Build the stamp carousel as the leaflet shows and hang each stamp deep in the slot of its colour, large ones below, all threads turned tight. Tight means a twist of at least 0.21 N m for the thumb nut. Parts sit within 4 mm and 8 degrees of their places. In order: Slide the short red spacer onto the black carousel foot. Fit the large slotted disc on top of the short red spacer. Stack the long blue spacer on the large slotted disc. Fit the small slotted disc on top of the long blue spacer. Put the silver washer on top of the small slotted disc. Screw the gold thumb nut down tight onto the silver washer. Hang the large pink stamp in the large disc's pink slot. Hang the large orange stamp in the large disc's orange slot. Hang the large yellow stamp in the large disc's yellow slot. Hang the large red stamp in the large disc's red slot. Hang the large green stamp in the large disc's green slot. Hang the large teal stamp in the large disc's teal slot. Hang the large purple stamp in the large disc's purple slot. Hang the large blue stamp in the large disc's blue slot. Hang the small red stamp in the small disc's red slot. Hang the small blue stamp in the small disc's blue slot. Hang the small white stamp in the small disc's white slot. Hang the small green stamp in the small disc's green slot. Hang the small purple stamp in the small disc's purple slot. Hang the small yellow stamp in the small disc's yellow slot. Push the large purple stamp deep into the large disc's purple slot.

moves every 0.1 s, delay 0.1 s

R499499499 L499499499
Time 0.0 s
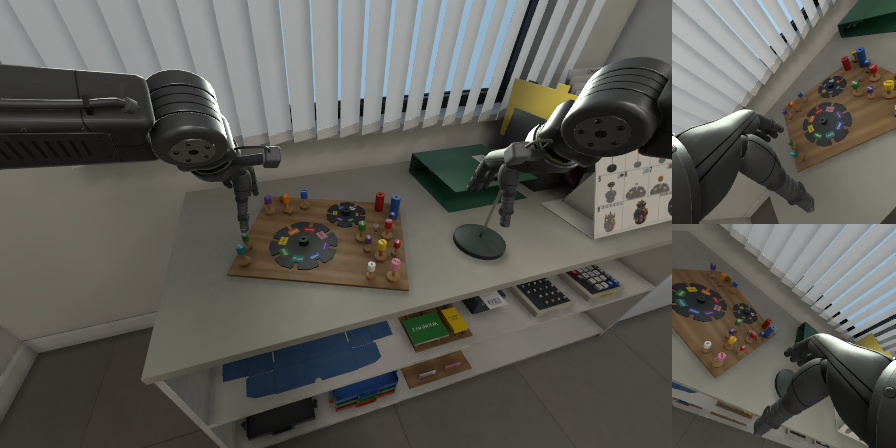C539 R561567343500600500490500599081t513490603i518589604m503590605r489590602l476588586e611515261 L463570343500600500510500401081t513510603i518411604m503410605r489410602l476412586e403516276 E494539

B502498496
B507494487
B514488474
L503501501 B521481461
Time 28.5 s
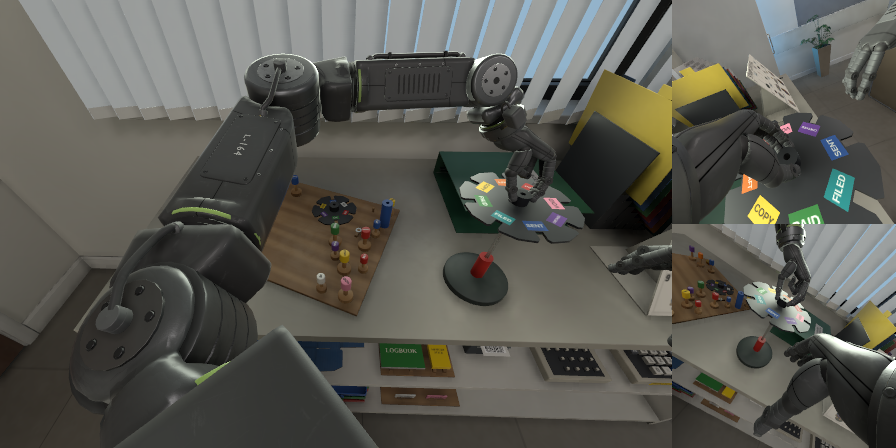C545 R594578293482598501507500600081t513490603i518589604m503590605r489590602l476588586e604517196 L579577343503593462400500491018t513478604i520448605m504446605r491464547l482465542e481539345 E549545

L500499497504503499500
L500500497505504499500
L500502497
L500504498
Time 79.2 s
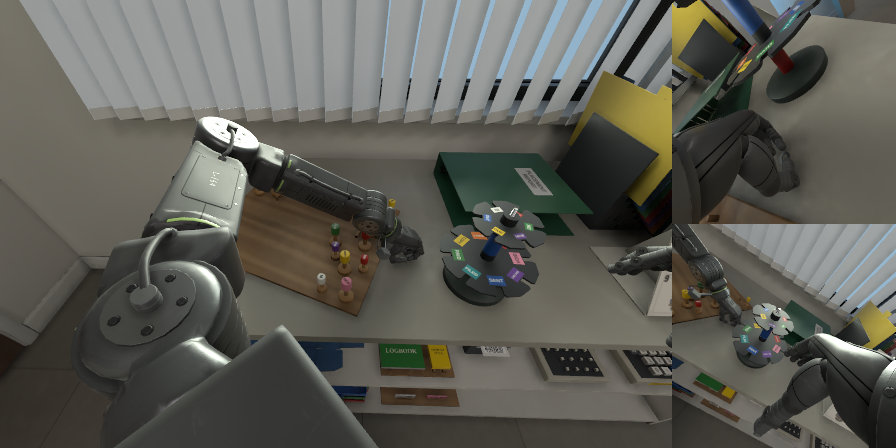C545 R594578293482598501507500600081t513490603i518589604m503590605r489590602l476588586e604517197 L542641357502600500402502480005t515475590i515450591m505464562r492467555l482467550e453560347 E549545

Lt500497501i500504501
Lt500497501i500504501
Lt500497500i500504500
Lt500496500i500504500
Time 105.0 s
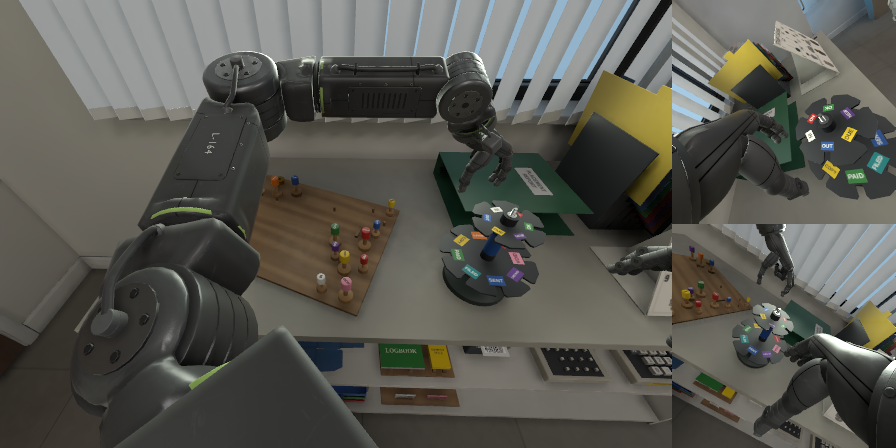C545 R594578293482598501507500600081t513490603i518589604m503590605r489590602l476588586e604517197 L564580357501600500407501463059t513496604i520425606m505425605r492466555l482467550e468538346 E549545

L448515553500475501500t500497500i500504500m500504500e463509498
L448515553500475501500t500494500i500499500m500502500
L447515552500475501500t500498500i500501500m500502500
L446515551501476501500t500496500i500502500m500502500
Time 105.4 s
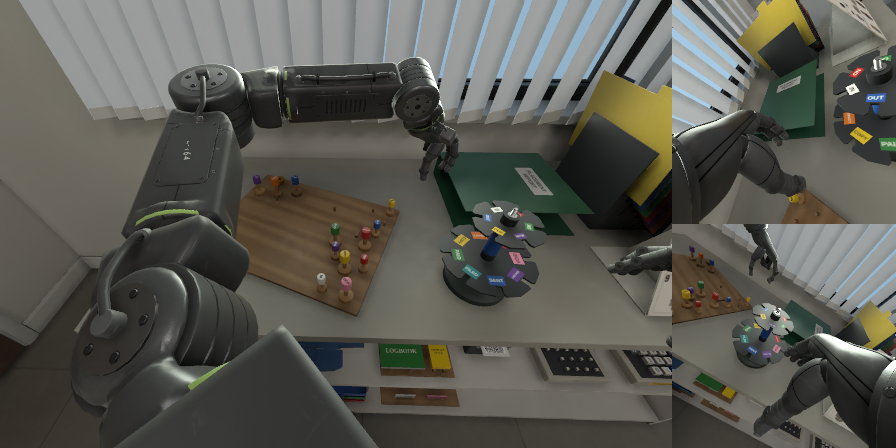C545 R594578293482598501507500600081t513490603i518589604m503590605r489590602l476588586e604517197 L549585374501600499420500440051t513491604i520428605m505429605r492466555l482467550e456542346 E549545

L445515550501476501500t500501500i500502500m500501500
L444516548501476500500i500501500
L442516546500476500500
L441516544500476500500e478508494
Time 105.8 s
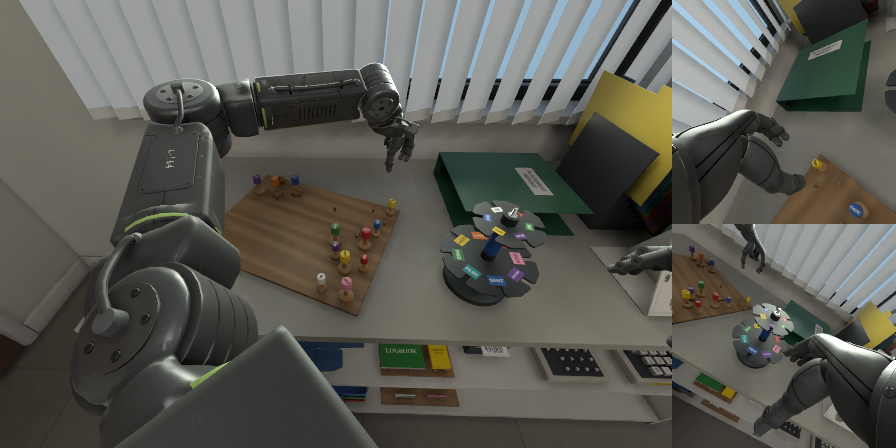C545 R594578293482598501507500600081t513490603i518589604m503590605r489590602l476588586e604517197 L532590390501600500438500422049t513491604i520430606m505430605r492466555l482467550e447546344 E549545

L439515543501475501500
L438515541501475501500
L437515539501475501500
L436515537500476501500
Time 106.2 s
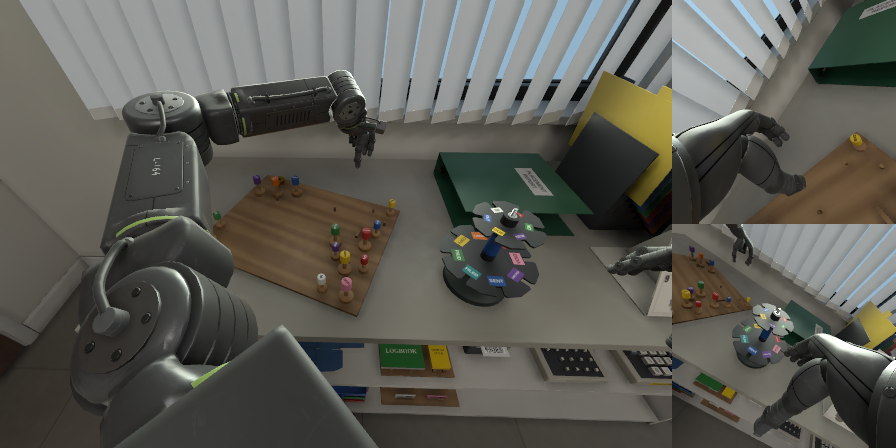C545 R594579293482598501507500600081t513490603i518589604m503590605r489590602l476588586e604518197 L513595404500600500460500408049t513492604i520430606m505430605r492466555l482467550e440549342 E549545

L435515535500476500500
L434515533501476500500
L433516532501476501500
L433517530501475501500
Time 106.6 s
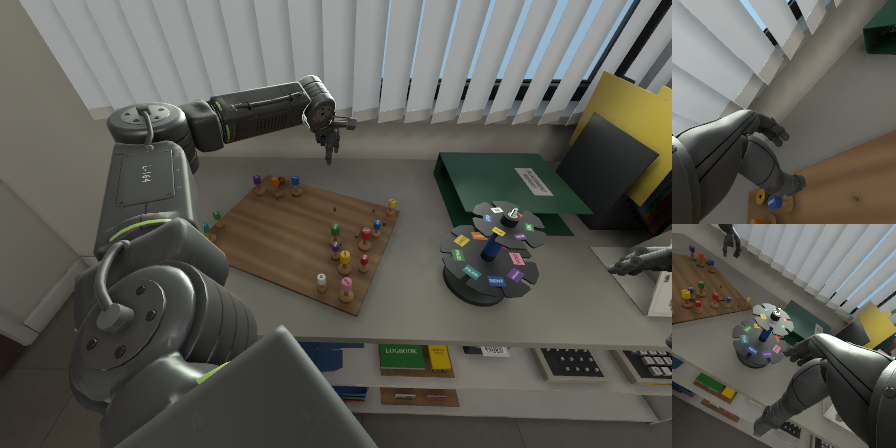C545 R594579293482598501507500600081t513490603i518589604m503590605r489590602l476588586e604518197 L493600415501600499485500401049t513492604i520430606m505430605r492466555l482467550e434552340 E549545

L433519529500475501500
L434522529500475501500
L436527528501476500500
Re500501502 L439533526501476501500e512503506
